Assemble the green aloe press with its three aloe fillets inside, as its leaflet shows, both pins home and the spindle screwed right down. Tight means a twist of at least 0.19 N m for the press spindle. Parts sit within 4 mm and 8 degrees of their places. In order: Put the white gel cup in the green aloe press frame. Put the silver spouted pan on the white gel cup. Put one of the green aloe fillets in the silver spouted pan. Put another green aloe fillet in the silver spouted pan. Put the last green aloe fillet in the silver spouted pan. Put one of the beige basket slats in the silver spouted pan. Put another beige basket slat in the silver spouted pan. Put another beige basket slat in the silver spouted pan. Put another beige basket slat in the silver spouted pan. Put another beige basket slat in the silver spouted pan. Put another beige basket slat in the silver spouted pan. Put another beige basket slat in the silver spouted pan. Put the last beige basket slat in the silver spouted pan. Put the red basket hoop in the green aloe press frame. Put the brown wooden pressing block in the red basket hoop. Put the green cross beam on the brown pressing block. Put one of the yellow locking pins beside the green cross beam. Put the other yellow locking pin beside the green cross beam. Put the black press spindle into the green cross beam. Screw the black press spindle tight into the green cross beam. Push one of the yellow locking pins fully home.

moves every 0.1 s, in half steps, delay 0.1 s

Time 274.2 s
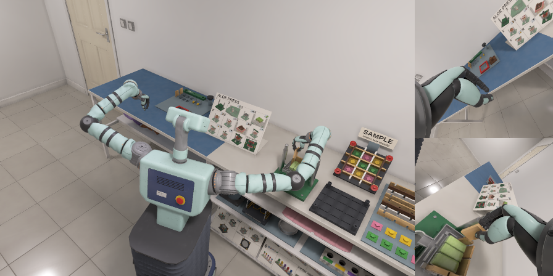C537 R632751555503599511430494572003t512532604i521547605m506548605e609738483 L417730621500600500456500410001t513471604i513451605m506463562e358712551

R490560506
R496546500
R499528498
R499510498
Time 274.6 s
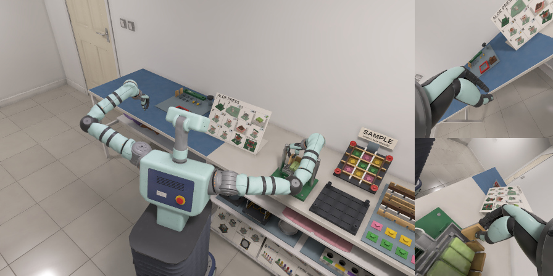C537 R630765558502599512426494567003t512532604i521547605m506548605e609747483 L417729621500600500456500410001t513471604i513451605m506463562e358712551

hold
hold
hold
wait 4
R498504497499504498500
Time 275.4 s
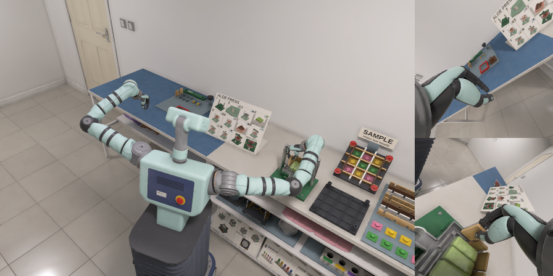C537 R630767558502599512426494567003t512532604i521547605m506548605e609748483 L417730621500600500456500410001t513471604i513451605m506463562e358712551

R498514497501506497500
R501518497501504497500
R503518498
R502512499
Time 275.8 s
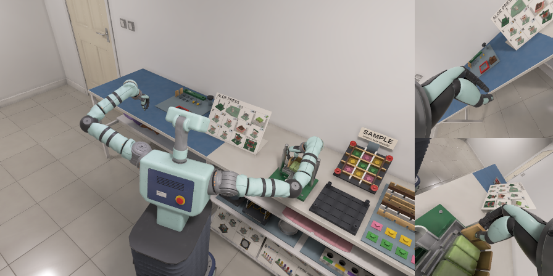C537 R630770557504599512428495569003t512532604i521547605m506548605e609749481 L417730621500600500456500410001t513471604i513451605m506463562e358712551

R499506498
R498504497
R498506497
R499510498t503515494i498493497
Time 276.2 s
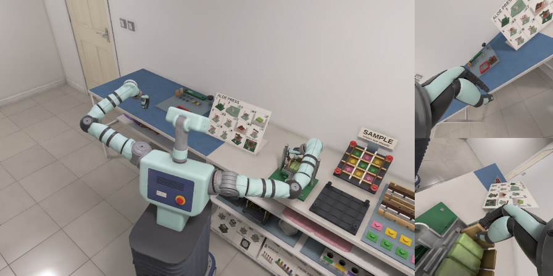C537 R630772557504599512428495569003t512532604i521547605m506548605e609751481 L417730621500600500456500410001t513471604i513451605m506463562e358712551

R499512498
R499506498
hold
hold
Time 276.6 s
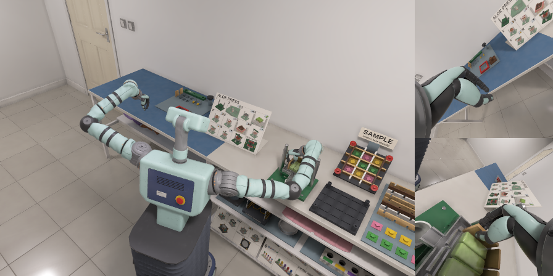C537 R631775557504599511428495569003t513532604i520547605m506548605e609752481 L417730621500600500456500410001t513471604i513451605m506463562e358712551

Rt502511496i499495498m499494497
Rt501504499i500498499m500498499
Rt500499500i500501500m500501500
Rt500499500i500501500m500501500
Rt500498500i500502500m500502500
Rt500498500i500502500m500502500
Rt500495500i500506500m500505500
hold
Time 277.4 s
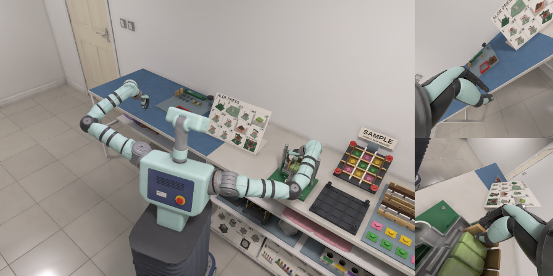C537 R631775557504599512428495569008t512529604i521549605m506550605e609752481 L417730621500600500456500410001t513471604i513451605m506463562e358712551

Ri499504500
hold
hold
hold
R498494497
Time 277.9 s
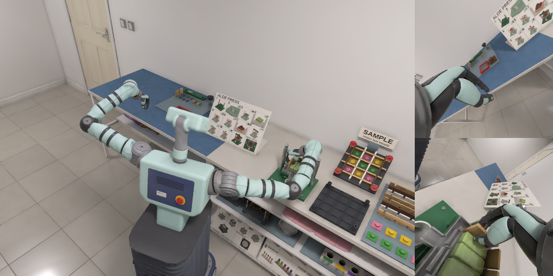C537 R631775557504599512428495569017t512525604i520554605m506554605e609752481 L417730621500600500456500410001t513471604i513451605m506463562e358712551

R498480497
R499462498
R499442498
R499428498
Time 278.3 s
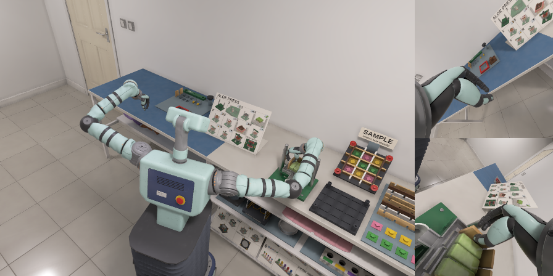C537 R631769557504599511428495569017t512525604i520554605m506554605e609750481 L417730621500600500456500410001t513471604i513451605m506463562e358712551

R502418503
R505416509500502500500
R507428512497514499500
R506444515497524499500
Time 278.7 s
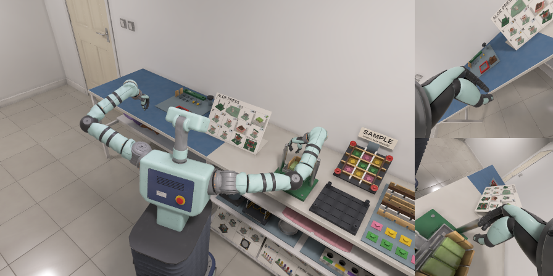C537 R632752559504599511429495571017t512525604i520554605m506555605e609740486 L417730621500600500456500410001t513471604i513451605m506463562e358712551

R507452517499530498500
R511458519499534498500
R512462521499536498500
R510466522499534498500
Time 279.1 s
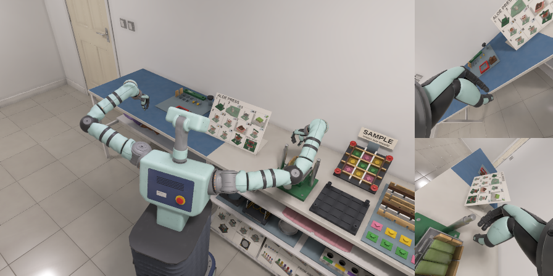C537 R634743563507600507448497585017t512525604i520554605m506555605e609735489 L417730621500600500456500410001t513471604i513451605m506463562e358712551

R510464522499532498500
R512460521499526498500
R511460519499516498500
R507464517
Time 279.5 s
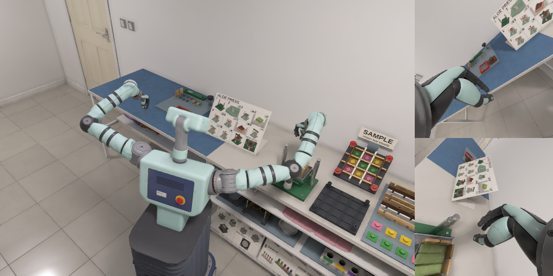C537 R637735568508600504468499595017t512525604i520554605m506555605e608730494 L417730621500600500456500410001t513471604i513451605m506463562e358712551

R502476508
hold
hold
hold
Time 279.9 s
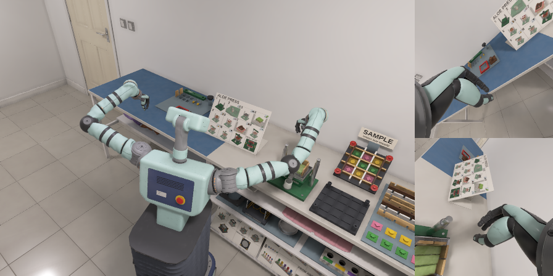C537 R638732570509600504469499595017t512525604i520554605m506555605e606727499 L417730621500600500456500410001t513471604i513451605m506463562e358712551

hold
hold
B504504504
B511512511
B519520519
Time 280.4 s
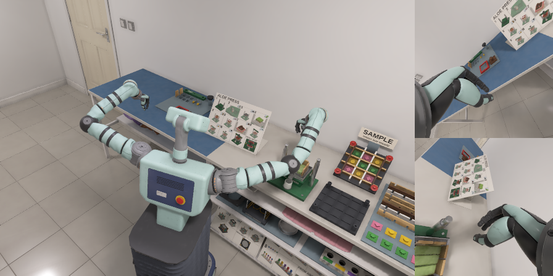C537 R638732571509600504468499595017t512525604i520554605m506555605e606727501 L416729621500600500457500410001t513471604i513451605m506463562e357712551

B526528526
B532535532
B537541537
B541545541
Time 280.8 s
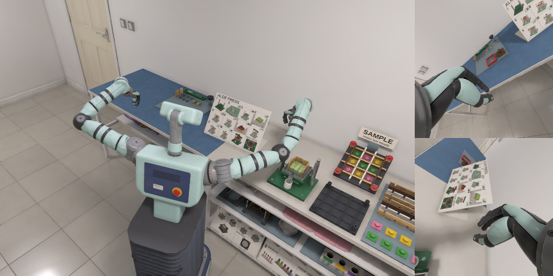C537 R623732598509600505461499592017t512525604i520554605m506555605e597727526 L398730631500600500464500407001t513471604i513451605m506463562e345712557

B543547543
B543548544
B542548544
B540546541
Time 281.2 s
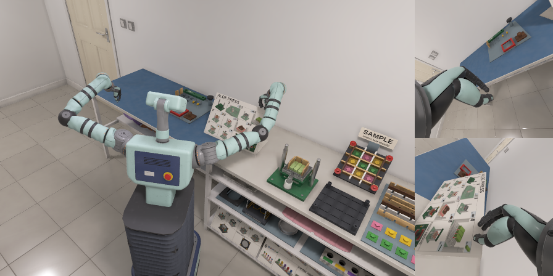C537 R593732642508600506450499586017t512525604i520554605m506555605e577727565 L366730645500600500476500403001t513471604i513451605m506463562e323712564

B537542538
B533536533
B527529527
B520521520
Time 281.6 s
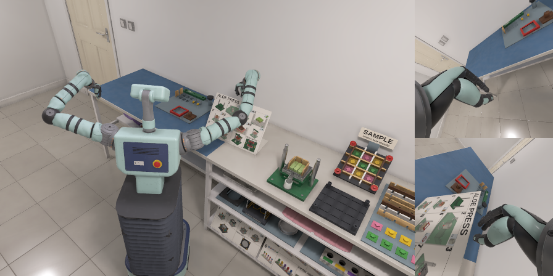C537 R560731676508599507440499580017t512525604i520554605m506555605e554727598 L334730654500600500487500401001t513471604i513451605m506463562e302712567

B512513512
B506506505
B507503505
B515506511
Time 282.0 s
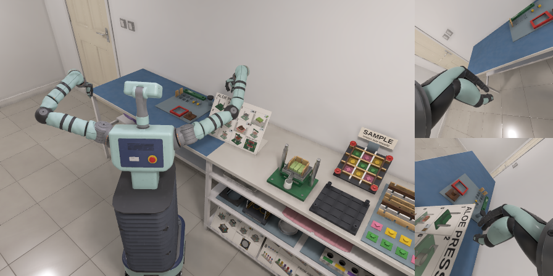C537 R548731688507599507437499577017t512525604i520554605m506555605e545727610 L323730656500600500492500400001t513471604i513451605m506463562e294712568

B525511518
B535515524
B544519530
B550522535
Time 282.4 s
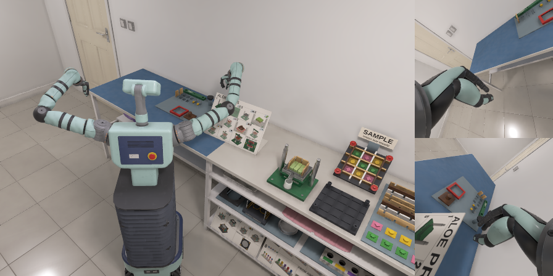C537 R537732704506600508433499574017t512525604i520554605m506555605e536727627 L314729660500600500497500400001t513471604i513451605m506463562e289712573

B555525539
B558527541
B559527542
B559526542
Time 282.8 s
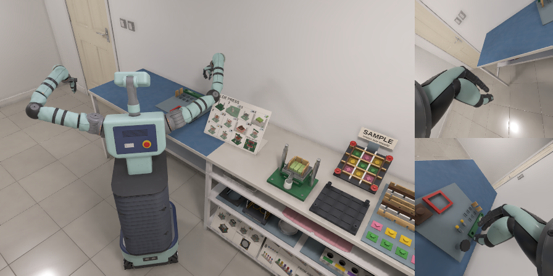C537 R506732740505600508425499566017t512525604i520554605m506555605e515727663 L290729670500600500508500400001t513471604i513451605m506463562e275712580

B556526540
B552524537
B546520533
B538517527
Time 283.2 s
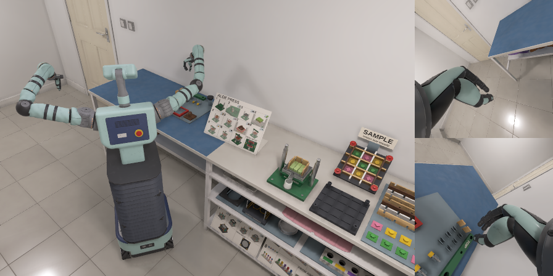C537 R469732773505600508417499556017t512525604i520554605m506555605e488727697 L262730678500600500521500402001t513471604i513451605m506463562e259712585

B529513520
B519508513
B509504506
hold
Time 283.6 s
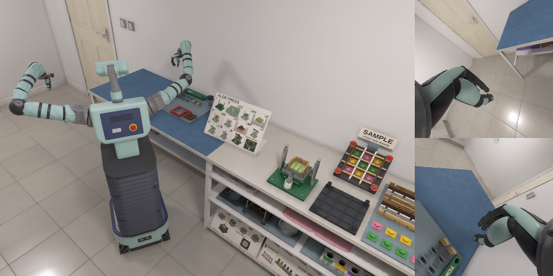C537 R447732788505599509414499550017t512525604i520554605m506555605e472727714 L247730680500600500527500404001t513471604i513451605m506463562e251712587

hold
hold
hold
hold
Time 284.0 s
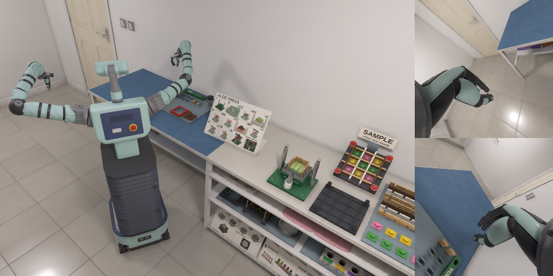C537 R447731788504599509414499550017t512525604i520554605m506555605e471727715 L248729679500600500527500404001t513471604i513451605m506463562e251712588

hold
hold
hold
hold
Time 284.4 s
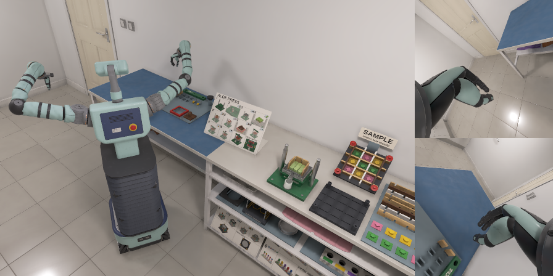C537 R447732789504600509414499550017t512525604i520554605m506555605e470727715 L247730680500600500527500404001t513471604i513451605m506463562e250712588

R500518500500502500500
R499544504500504500500
R501574506500508500500
R502596509500510500500
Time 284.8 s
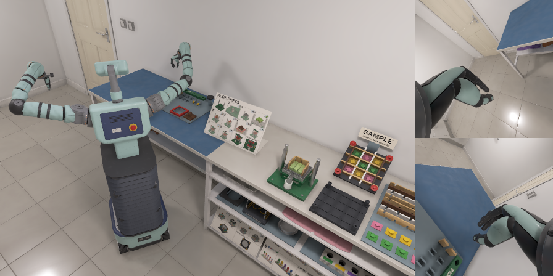C537 R447737789504599509414499552017t512525604i520554605m506555605e472730714 L247730679500600500527500404001t513471604i513451605m506463562e250712588

R502606509500510500500
R500608508500510500500
R500608508500510500500
R500606508500510500500
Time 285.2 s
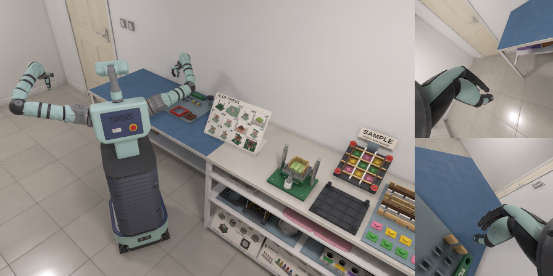C537 R447760792506599508419500558017t512525604i520554605m506555605e478742710 L248730679500600500527500404001t513471604i513451605m506463562e251712588

R499596506500508500500
R501584504500506498500
R500572500
R500558498
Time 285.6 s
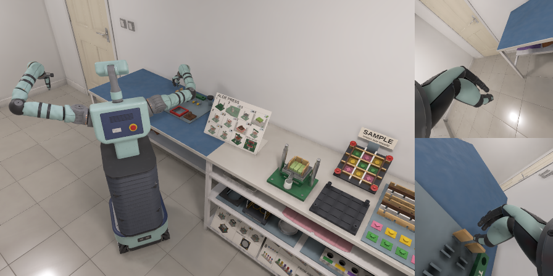C537 R447782794507599508422500563017t512525604i520554605m506555605e479752708 L248730680500600500527500404001t513471604i513451605m506463562e251712588

R500540498
R498526498
R500512498
hold
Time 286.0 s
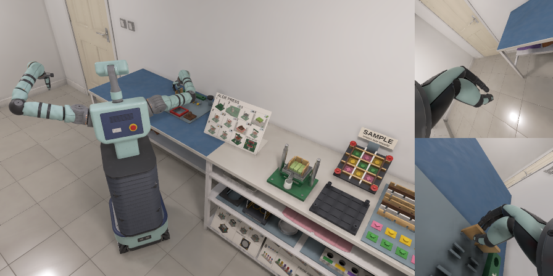C537 R447792794507599508423500563017t512525604i520554605m506555605e479757707 L248730680500600500527500404001t513471604i513451605m506463562e250712588

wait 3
Rt500505500i500495500m500495500
hold
Rt500505500i500495500m500495500
Rt500505500i500495500m500495500
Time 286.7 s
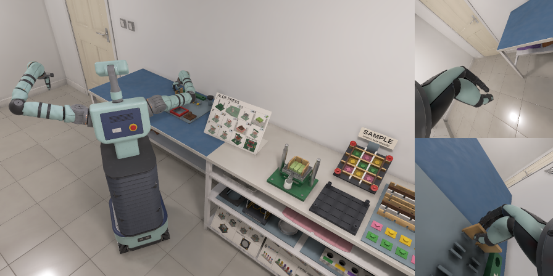C537 R447793794507599508423500563011t512528605i520551605m506551605e479757707 L248730680500600500527500404001t513471604i513451605m506463562e250712588

Rt500505500i500495500m500495500
Rt501500500i500494500m500494500
Rt501505498i500498499m499498499
Rt501512495i499496497m499496497
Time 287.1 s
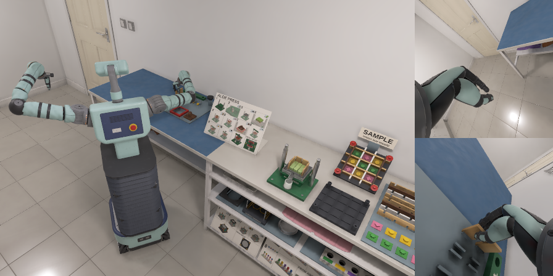C537 R447793794507599508423500563005t512529605i520547606m506547606e479757707 L248730679500600500527500404001t513471604i513451605m506463562e250712588

R501494496t502519493i498495497m499495496
R501486496i498493497
R500474498m500493496
R500462498
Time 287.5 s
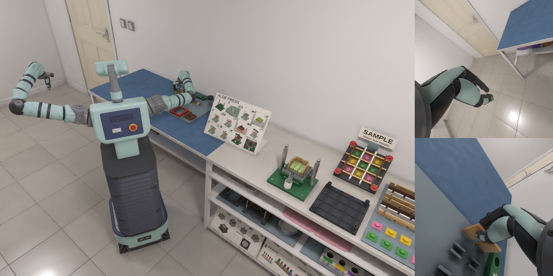C537 R447792794507599508423500563003t513532604i520548605m505547605e479757707 L248730680500600500527500404001t513471604i513451605m506463562e250712588

R498462498t501515494
R498472498
R500482498
R500490498
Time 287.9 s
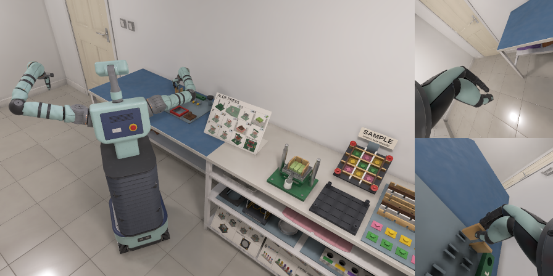C537 R447785794507599508423500563003t513532604i520547605m506547605e479754707 L248730679500600500527500404001t513471604i513451605m506463562e250712588

hold
hold
R503478497
R505456495
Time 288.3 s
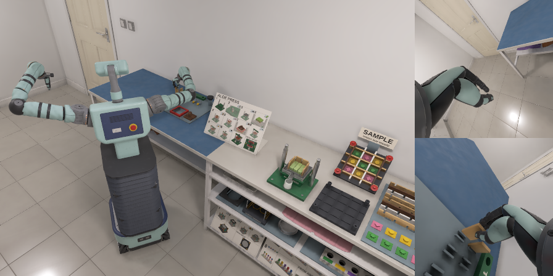C537 R447784794507599508423500563003t513532604i520547605m506547605e479753707 L248730680500600500527500404001t513471604i513451605m506463562e250712588

R512432494502504500500
R518410494502508500500
R523400491500512502500
R527398490500514502500
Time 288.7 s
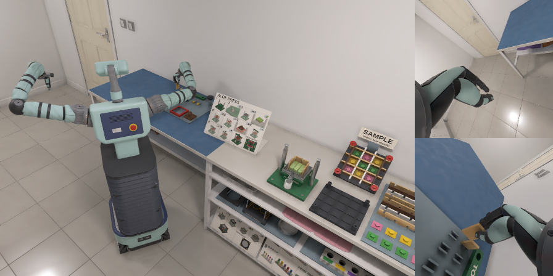C537 R449771793507599508425500566003t513532604i520547605m506547605e480746707 L248730680500600500527500404001t513471604i513451605m506463562e250712588

R529400490500516500500
R529400490502516500500
R529400490502514500500
R528400492500514500500
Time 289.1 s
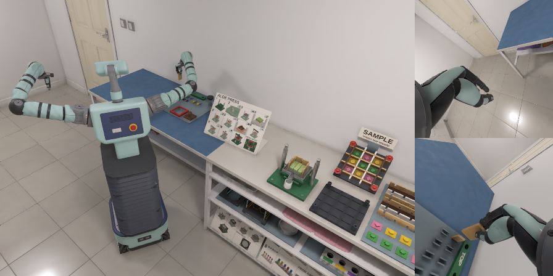C537 R455749791507599508433499574003t513532604i520547605m506547605e481735707 L248730680500600500527500404001t513471604i513451605m506463562e250712588

R526400492500512500500
R525406491502510500500
R518426492502508500500
R512450492500506500500
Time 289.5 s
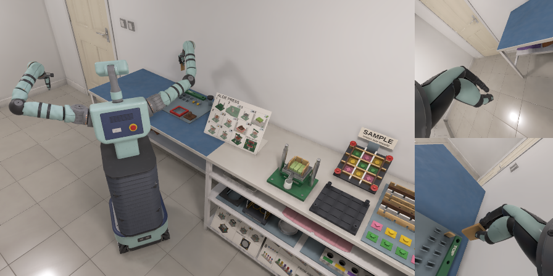C537 R461728790507599508440498580003t512532604i520547605m506547605e476725710 L248730680500600500527500404001t513471604i513451605m506463562e250712588

R507472495
hold
hold
hold
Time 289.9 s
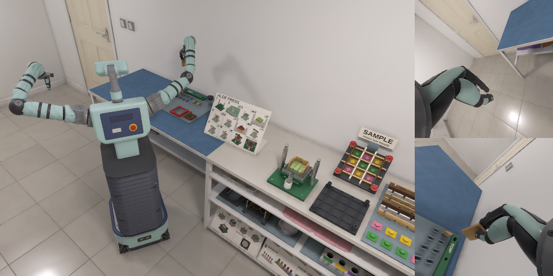C537 R463721789507599507442498581003t512532604i520547605m506547605e474722711 L248730680500600500527500404001t513471604i513451605m506463562e250712588

hold
B498498493
B493495481
B488492468
R509498494502500500500 B483490456
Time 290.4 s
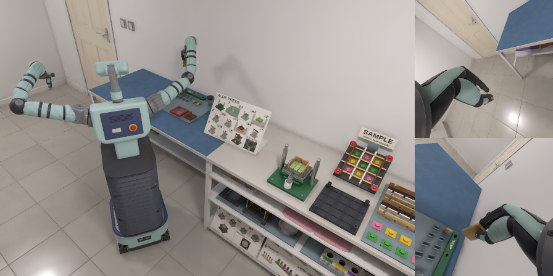C537 R468721786508599507444499583003t512532604i520547605m506547605e478722707 L250730683500600500524500403001t513471604i513451605m506463562e251712590

B479487446
B476485437
B473484431
B472484427
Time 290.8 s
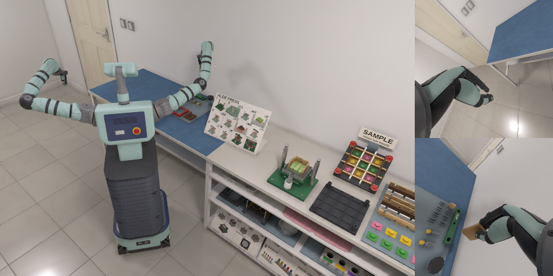C537 R504721763509599506458498591003t512532604i520547605m506547605e501722684 L272729695500600500509500400001t513471604i513451605m506463562e258712604

B471484426
B472484427
B474484432
B476485439
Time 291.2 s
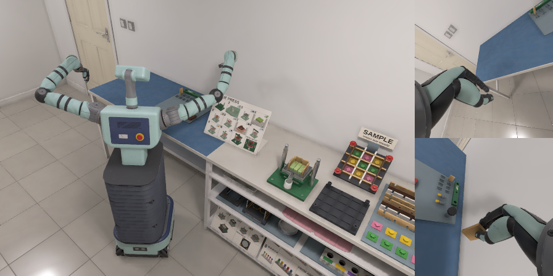C537 R547722722510599504479498598003t512532604i520547605m506547605e525722646 L305729708500600500486500401001t513471604i513451605m506463562e271712623

B480487447
B484490457
B488493470
B494496483
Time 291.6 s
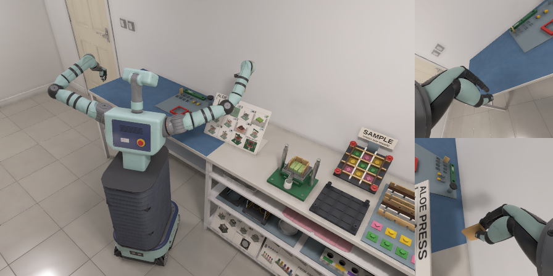C537 R572722686510599503495498600003t512532604i520547605m506547605e537722615 L331729712500600500470500405001t513471604i513451605m506463562e283712634

B498498492
B501495489
B502489477
B503484464
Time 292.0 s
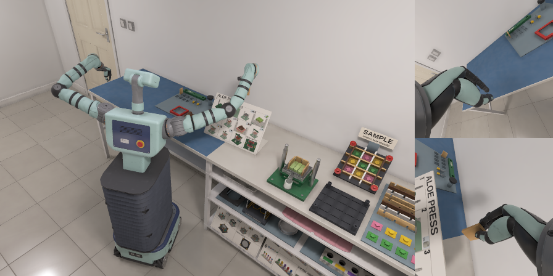C537 R576721678511599502500498600003t512532604i520547605m506547605e540722607 L337730714500600500466500406001t513471604i513451605m506463562e287712638

B503478453
B503473443
B503470435
B504468429
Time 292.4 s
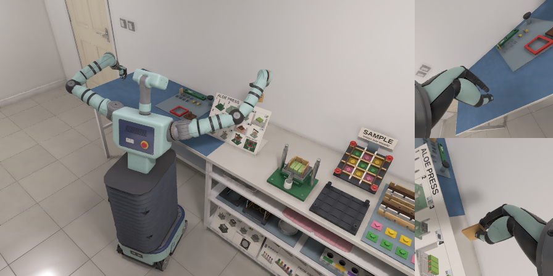C537 R598722651511599500514498599003t512532604i520547605m506547605e552722587 L367730720500600500453500412001t513471604i513451605m506463562e306712652

B504466426
Rt503515494m498492496 B503466426
B503467429
B503470434
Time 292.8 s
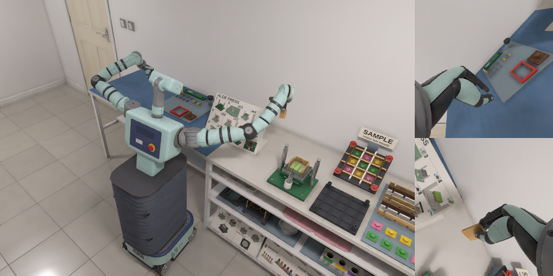C537 R624722604511599498535498594003t513532604i520547605m506547605e565722551 L414730723500600500435500424001t513471604i513451605m506463562e339712669

B503473441
B503477450
B502482461
B501488474
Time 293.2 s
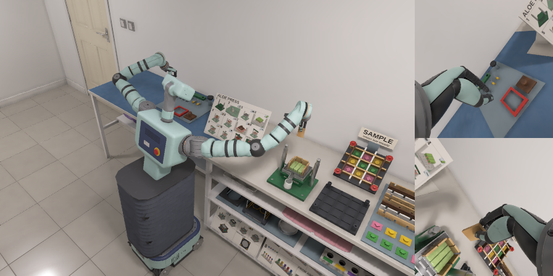C537 R637722561510599497552498586003t513532604i520548605m505547605e569722520 L452729716500600500422500437001t513471604i513451605m506463562e368712678

B501495487
Rt501514495i499492497m500493497
hold
hold
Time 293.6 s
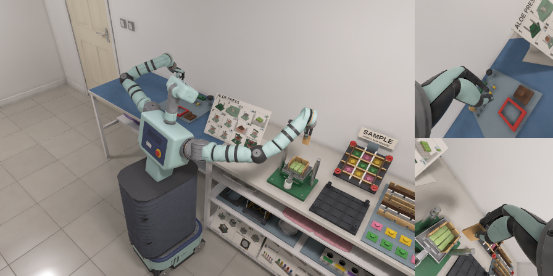C537 R639722549510599496556498583003t513532604i520548605m505547605e569722512 L462729713500600500419500441001t513471604i513451605m506463562e376712679

hold
hold
hold
hold
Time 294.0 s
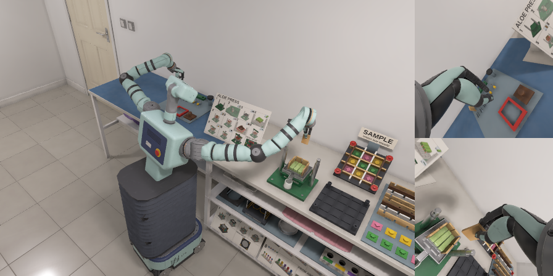C537 R639722550510599496556498583003t512532604i520547605m505547605e569722512 L461730714500600500419500441001t513471604i513451605m506463562e376712679

hold
R496518495500502500500
R496544488500504500500
R496572481500506500500
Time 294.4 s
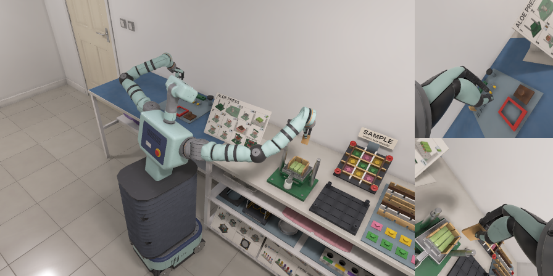C537 R639723550510599496556498583003t512532604i520547605m505547605e569723511 L461730714500600500419500441001t513471604i513451605m506463562e376712679

R496594476500506500500
R495602475502508501500
R494602477502508501500
R495596482500506500500
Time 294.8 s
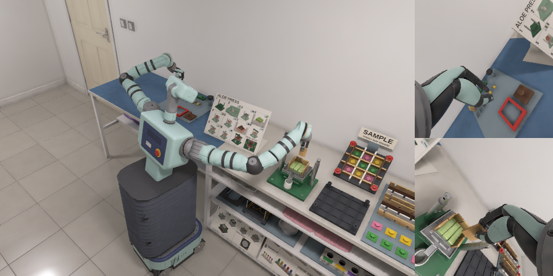C537 R638743545510599495561498579003t512532604i521547605m505547605e563729497 L461730714500600500419500441001t513471604i513451605m506463562e376712679

R496588488500504500500
R497576493
R498564496
R498548499
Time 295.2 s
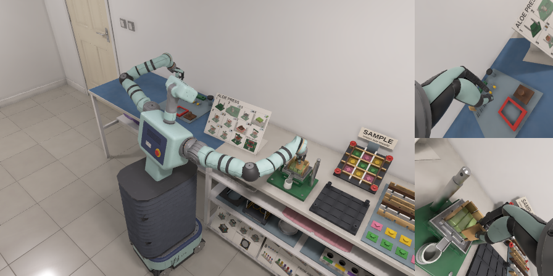C537 R638763543510599495563498577003t512532604i521547605m505547605e558732490 L461730714500600500419500441001t513471604i513451605m506463562e376712679

R501530503
R501512503
hold
hold
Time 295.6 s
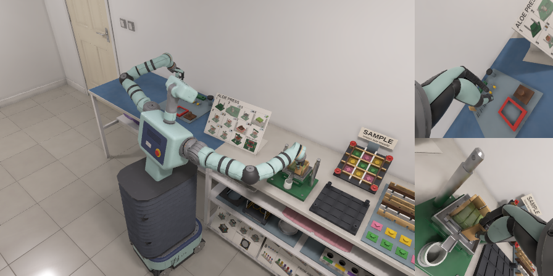C537 R639771543510599495563498577003t512532604i521547605m505547605e559736490 L461730714500600500419500441001t513471604i513451605m506463562e376712679

R498498496503500499500
R498500496505502496500
hold
hold
